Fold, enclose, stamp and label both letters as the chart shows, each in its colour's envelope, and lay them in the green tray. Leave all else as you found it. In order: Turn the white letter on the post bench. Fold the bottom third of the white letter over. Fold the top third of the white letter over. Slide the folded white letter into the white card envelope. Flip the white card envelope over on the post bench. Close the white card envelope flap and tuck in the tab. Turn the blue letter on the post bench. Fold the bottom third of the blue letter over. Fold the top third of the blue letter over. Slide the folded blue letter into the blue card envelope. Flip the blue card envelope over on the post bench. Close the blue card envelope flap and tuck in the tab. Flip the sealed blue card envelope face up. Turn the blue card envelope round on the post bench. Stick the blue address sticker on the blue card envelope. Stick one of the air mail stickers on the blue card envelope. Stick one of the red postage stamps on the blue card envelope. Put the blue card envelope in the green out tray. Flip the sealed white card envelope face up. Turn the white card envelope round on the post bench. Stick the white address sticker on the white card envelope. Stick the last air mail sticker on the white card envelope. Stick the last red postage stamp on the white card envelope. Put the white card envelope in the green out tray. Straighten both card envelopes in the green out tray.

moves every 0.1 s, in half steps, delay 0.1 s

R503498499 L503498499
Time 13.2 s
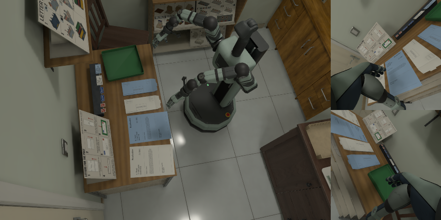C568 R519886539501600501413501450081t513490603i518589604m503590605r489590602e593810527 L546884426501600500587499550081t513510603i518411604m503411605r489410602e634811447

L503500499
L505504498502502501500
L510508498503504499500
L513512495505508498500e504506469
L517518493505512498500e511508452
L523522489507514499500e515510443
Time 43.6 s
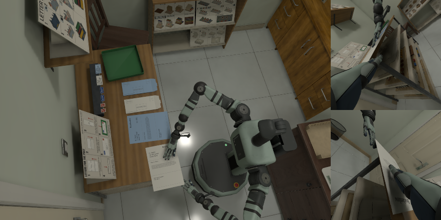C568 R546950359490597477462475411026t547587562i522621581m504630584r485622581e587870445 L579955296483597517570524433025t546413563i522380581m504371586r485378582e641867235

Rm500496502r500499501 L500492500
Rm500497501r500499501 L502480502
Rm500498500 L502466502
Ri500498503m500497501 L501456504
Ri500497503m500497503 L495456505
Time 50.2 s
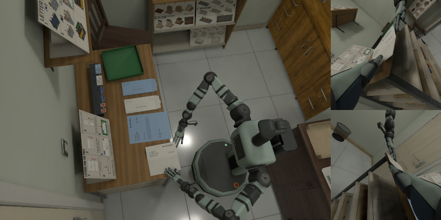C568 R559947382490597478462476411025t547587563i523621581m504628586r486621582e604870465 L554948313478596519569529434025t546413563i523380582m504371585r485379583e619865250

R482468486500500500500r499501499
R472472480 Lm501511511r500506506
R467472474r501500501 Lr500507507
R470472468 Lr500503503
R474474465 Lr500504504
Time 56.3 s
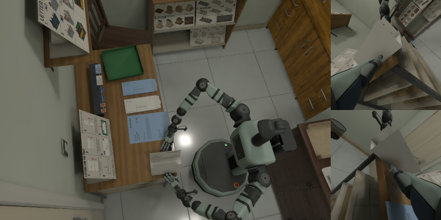C568 R541947371490597478462476411024t547587563i522620582m504627588r485622582e591868451 L551944304486597519558524422025t546413563i523380582m504371586r485378582e621862249

Rm500502497 L497500524
L498500514
hold
hold
hold
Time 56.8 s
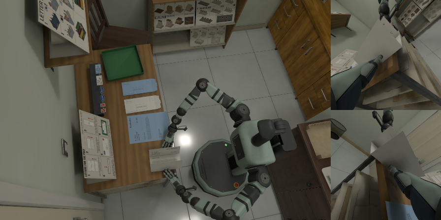C568 R541947371490597478462476411024t547587563i522620582m504627589r485622582e591868451 L550944309486597519558524422025t546413563i523380582m504371586r485378582e619862251

hold
hold
R504498500
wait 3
L502496496
L505494495
L504492497500498500500
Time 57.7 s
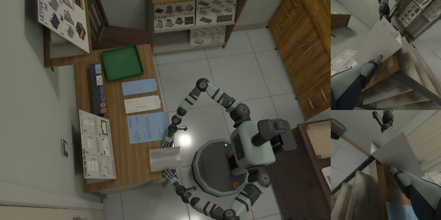C568 R541947371490597478462476411024t547587563i522620582m504627589r485622582e591868451 L550944308486597519558524422025t546413563i523380582m504371586r485378582e620862250

L504490502500496500500
L505486511500490500500
L506486517500486502500
L506490517500490502500
L504496517500494500500
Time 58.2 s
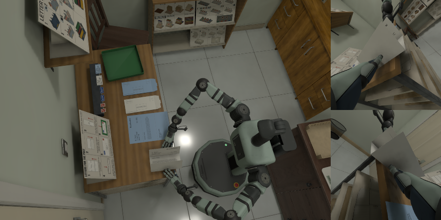C568 R541947371490597478462476411024t547587563i522620582m504627589r485622582e591868451 L551941310484597518564524427025t546413563i523380582m504371586r485378582e621860250

L500500514
L501504512
L501508512
L501508512
L501508510
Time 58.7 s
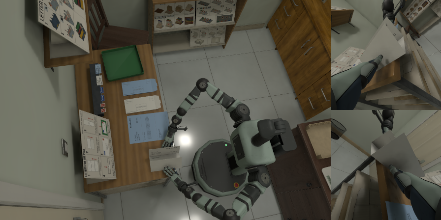C568 R541947371490597478462476411024t547587563i522620582m504627589r485622582e591868451 L551942313484597518565524428025t546413563i523379582m504371586r485378582e619860251

L501508508
L501508506
L501508506
L501508504
L501510504
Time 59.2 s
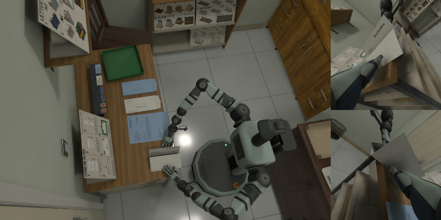C568 R541947371490597478462476411024t547587563i522620582m504627589r485622582e591868451 L551945316484597518565524428025t546413563i522379582m504371586r485378582e617862253

L502512502
L502516502
L502516502
L502516502
L502514500
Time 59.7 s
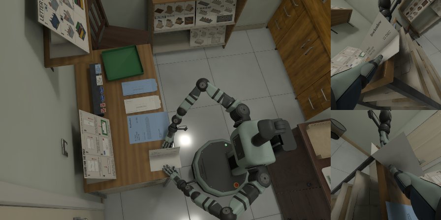C568 R541947371490597478462476411024t547587563i522620582m504627589r485622582e591868451 L550948317483597519565525428026t546413563i522379581m504370584r485378581e616864253

Lm500503503
L504510499i500502502m500503504r500502502
L504510499
Li500503503r500503503
Lm500505506
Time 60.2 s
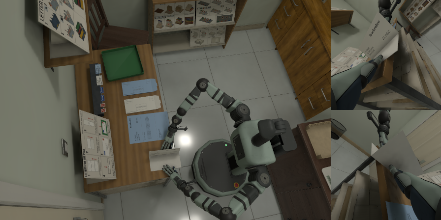C568 R541947371490597478462476411024t547587563i522620582m504627589r485622582e591868451 L550949317482596520564527428027t546413563i522378579m504368582r485377580e616865253

R500498500
R500492504 Lm500505506
R501484508 Li500503503m500506507r500503504
R503476510
R509472509 Li500503504m500507508
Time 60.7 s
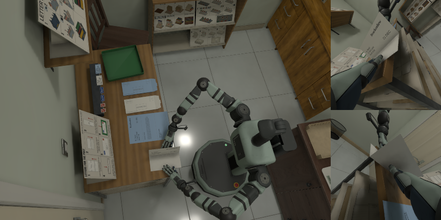C568 R541944372490597478462476411024t547587563i522620582m504627589r485622582e592867453 L550948317481596520564527428026t546413563i522379580m504369583r485378581e616865253

R519468508 Li500503504
R527466507 Lm500507508r501503504
R524470503
R514480498 Li500503504r501503503
R508486487 Lm500508508
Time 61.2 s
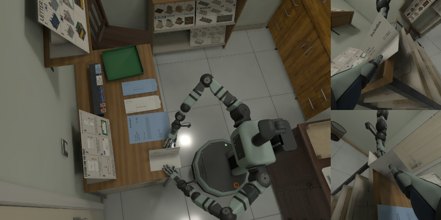C568 R546937374490597477462475411024t547587563i522620582m504627589r485622582e596863457 L550948317481596520564528429025t546413563i522379581m504370584r485378582e616865253

R507490475 Lr501505505
R506494468 Li500504504r500503503
R504500466 Li500504504
R504506466 Li500504504r500502502
R502510466 Li500503502
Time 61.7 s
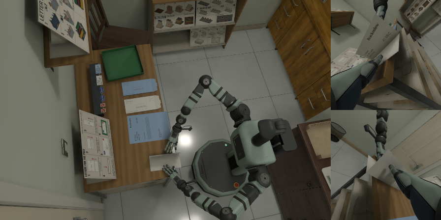C568 R547936366490597478462476411024t547587563i522620582m504627589r485622582e593862452 L550948317481596520564528429025t546413563i522380582m504371585r485379583e616865253

R502514470
R501518474 Li500502502
R502520482
R501518488 L506512497m500508508r500502502
R501516492 L506504497i500503504
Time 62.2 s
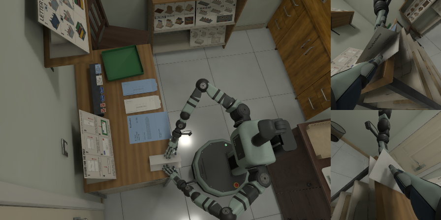C568 R547941359490597478462476411024t547587563i522620582m504627589r485622582e589864447 L550948317481596520564528429025t546413563i522380581m504371585r485379582e616865253

R499510494 L506494497i500503503
R500506496 L506486497
R502504498 L504482499i500501501m500507507r500499500
L504486499i500498498m500504505r500498498
R502500500 L503492494
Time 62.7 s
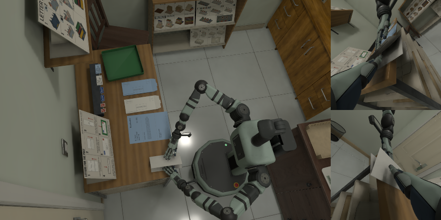C568 R547943358490597478462476411024t547587563i522620582m504627589r485622582e588865446 L550945317483597518565525428020t546413563i522382584m504377592r485379583e617862253

R502500500 L505494474i500498498m499500500
L510492453m500499499r500501500
R502500498 L513494441i500499499m500497496r500501500e532502470
R502502498 L512494439m501495495r500497496e532502472
R502504500 L509496457m500495494e520502482
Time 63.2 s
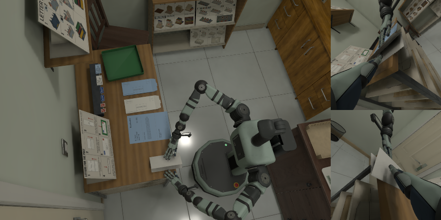C568 R547943358490597478462476411024t547587563i522620582m504627589r485622582e588865446 L552944306484597518565524428022t546413563i523380582m503376591r486383587e622861249

R502504500 L507496479
R502506500 L515486494500496500500
R502510500 L527472497502492502500m500499499
R502514500 L543456497505486507500
R502516498 L555446497507482507500r500501500
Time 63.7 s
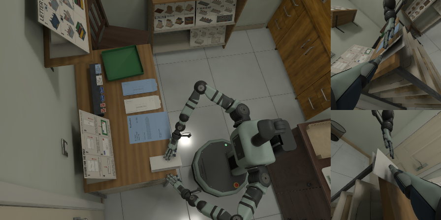C568 R547946358490597477462476411024t547587563i522620582m504627589r485622582e587867445 L558938301480596519569527432025t546413563i523380581m503371585r486381585e631859242

R502518496 L559442499507482507500r500498497
R502520496e493520491 L556444501505482507500
R502518498e496520498 L542458499503486504500
R502516502e497512496 L526472499504492502500
Rm500497503 L514486500502496500500
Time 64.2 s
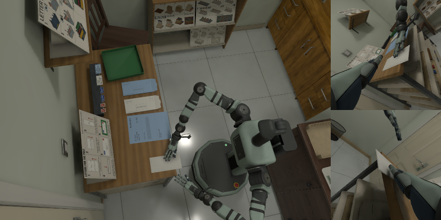C568 R547950357489597476462474411026t547587563i522621581m504630584r485622581e586870444 L570925301472594520576534444025t546413563i523380581m503371585r486381586e648856235

Rm500499500
Rm500498501 L500500500
Rm500496503
Rm500496503
Rm500496503r500499501
Ri500498502m500498500 Lt503502501i500501502
Rm500496502r499498502 Lt516516510i499508509m501506506r500504503
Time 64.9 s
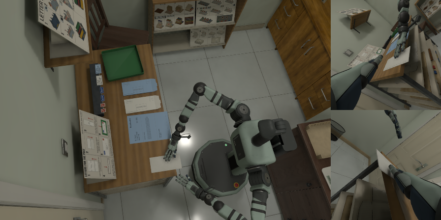C568 R547950357489596475462473411026t547587563i523621580m504630584r485622581e586871444 L571925301472594520576534445025t546413563i523380581m503371585r486381586e649857235

Rm500497501 Lt518540525i498518516m501518514r501539516
Rm500498499 Lt501565537i498525519m502527517r504575500
Ri500498503m500498501 Lt465578535i498524515m501533514r506577469
Lt454564520r505548453
Ri500497504m500498503r500497503 Lt462536507
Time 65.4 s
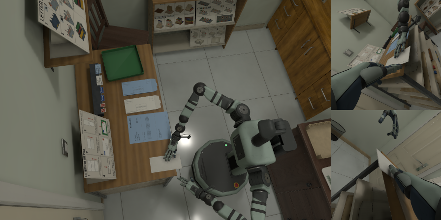C568 R547950357489596476462474411026t547587563i523622580m504630581r485623581e586871444 L570925301472594520576534445057t555470598i520403601m505397603r489452590e649857234

Ri500497503 Lt482520497
Ri500496504m500498504r500497504 Lt490508498
L503502506505502507500t494498500i500504501m500504500r500500499
Rm499497504r500497504 L508508515512504516500t495491501i500507501m500507500
Rm499497504 L517516526523506525500t498488501i500510501m500510500
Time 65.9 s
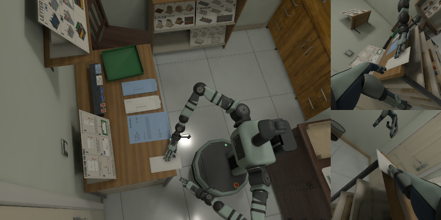C568 R547950357489596476462473411026t547587563i523621580m504630583r485622581e586871444 L571925302469592523574538445081t514508604i520413605m505412605r492467556e650860233

Ri500497504m499497504 L522522535530510534500i500510500m500511500
Rm500497505 L521526539534510538500i500510500m500512500
Rr501497503 L521526541535510541500i500510500m500512500
Rm500496505r501498502 L521526543537510543500t500498498i500511500m500512500
Ri500497503m500496505 L521526543537510543500t500494499i500511500m500511500
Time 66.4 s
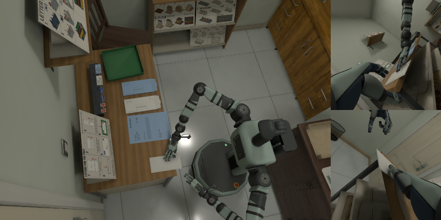C568 R547950357489596476462473411026t547587563i522621581m504630584r485622582e586871444 L575930312446567551552574457055t513496605i520429605m505429605r492467555e644880234

Rm500495505r500497502 L516528546537512541500t500491500i500512500m500511500
Rm500495506 L508530547539512541500t500489500i500505500m500505500e457628557
Ri500497503 L494530546537510541500t500489500i500505500m500505500e478636568
Rr500499502 L479532540532508536500t500490500i500504500m500504500e490630579
Rr500500501 L468528532525506527500t500494499i500507499m500506499e496610580
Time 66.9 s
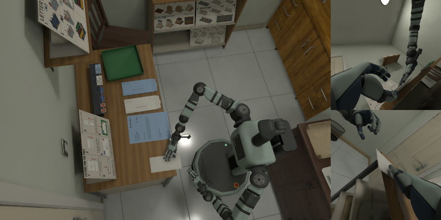C568 R547950357489596475462473411025t547587563i523620581m504630585r485621582e586870444 L575936324435522573516597484030t513483605i520441605m505441606r492467555e635913250

Rr500499502 L465522526518504518500t500500499i500501500m500501500e499582570
Rr500498503 L465514522509502509500t500499500i501500500m501500500e499554554
L468506518504500502500t500491498i500503499m500503499r500500499e500530536
L470502516502500500500t501481495i499509498m500509497r500500498e499518526
Rr500499501 L472502515t500499500i500499500m500499500r500499500e497516522
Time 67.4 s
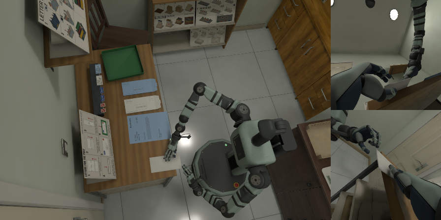C568 R547950357489596475462473411025t547587563i523620581m504630585r485622582e586870444 L567940330435505576503600496022t513479604i520444605m505444605r492467555e635926262

Rr500498502 L472500515r500500501e496512520
Ri499497503 L476500515t499510503m500494502e494510517
Rr500498501 L483498510m500498501e494506513
L492498503
Ri499497504r500498502
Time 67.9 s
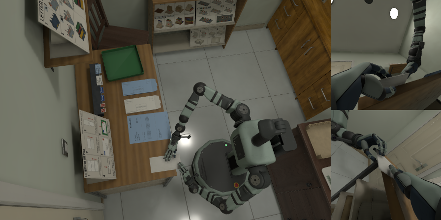C568 R547950357489596475462473411025t547587563i522620581m504630585r485621582e586870444 L560940334435505576503600496022t512478604i520443605m505443606r492467556e634929267

hold
Rm499494506 L502500500
Ri500497503 Lt500495500i500503500m500504500
Ri500498502 Lt500494500i500504500m500506500
Rm500494506 Lt500494500i500504500
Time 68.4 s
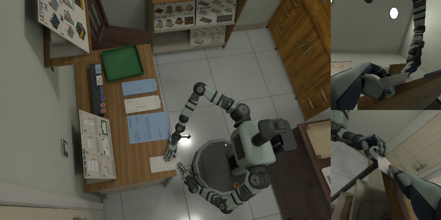C568 R547950357489596475462473411025t547587563i522620582m503629585r485621582e586870444 L560940334435505576503600496019t512476605i520444605m505445606r492467556e634929267

Lt500495500i500504500m500506499
Lt500495500i500499500m500501499
Lt500495500i500499500m500500499
Rm500493507 Lt500495500
Lt500495500
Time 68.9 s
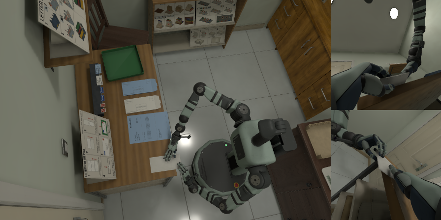C568 R547950357489596475462473411025t547587563i522620582m504629585r485621582e586870444 L560940334435505576503600496010t513469605i520446605m506447606r492467556e634929267

Rr500499501 Lt500498500i500501500
R504510502 Lt500496498i499503499m500504499r500500499
Lt501492496i499505499m499506498r500500498
Lt501488495i499507498m499508497r500500497
Rm500493508 Lt501491496
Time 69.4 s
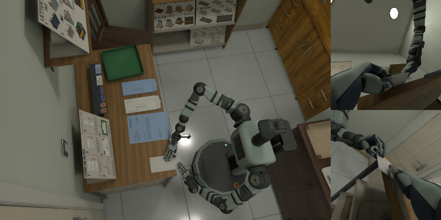C568 R547950357489596475462473411025t547587563i522620582m504629585r485621582e586871444 L560940334435505576503600496000t513461602i520448605m505448605r492466554e634929267

Lr500500498
Li499506498m500507497r500500498
Lr500500498
Rm500493507 Lr500500498
Lr500500498
Ri500499501 Lr500500498
R505500505 Lr500499498
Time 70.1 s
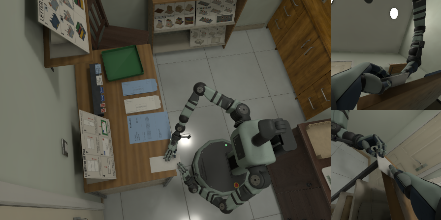C568 R547950357489596475462473412025t547587563i522620582m504629585r485621582e586871444 L559940334435505576503600496000t513460602i520449605m505449605r492466550e634929267

R509484511
R512464518m500493507r500500501 Lr500499499
R513444524502502498500i500500499r500501499 Lr500499499
R511432538500508500500i500501499m500501499 Li499504499
R512428552498514502500m500505495
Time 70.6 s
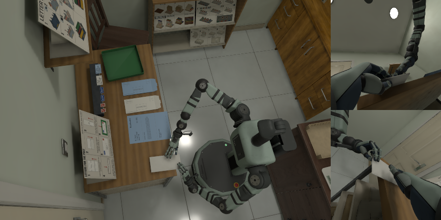C568 R549941361490597477461475412021t547587563i522619582m504622592r485621583e589865448 L559940334436505576503600496000t513460602i520450604m505449605r492465548e634929267

R510426562496516503500m500506494 L508492501t501493497r500499499
R508426565494518503500r500499500e567492565 L516480504
R508428565494518501500e569502561 L530472500
R510428566496518501500m500501499r500503496e570508555 L545468492
R510428562496518503500 L561474477
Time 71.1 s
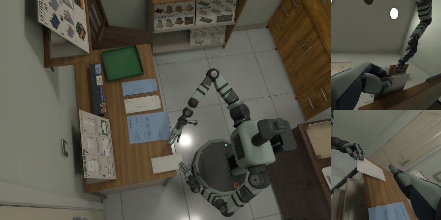C568 R551919381483595475446469421025t547587563i522620581m503628586r486617587e611862469 L565935334435505576504600496000t513460602i519449605m505450605r492464547e635925260

R509432558496518503500 L573484465502500502500
R506444547498514502500 L580492457
R504460535498510502500 L580494454504500502500m500504498e560488457
R503478521498506500500 L579494451e567488460
L580494454502502502500e571486464
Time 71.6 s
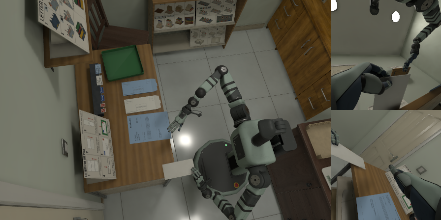C568 R552907392478594474438465429025t547587563i522620581m503629586r486619585e622866475 L584932323435504576503600498000t513460602i519449605m505450605r492464547e646920249

L580492454502502502500e568482470
L580494454502500502500e568482474
L578494455502500502500e567482478
R502498500 L573496461502500502500e564484484
L560496467502502502500e554486491
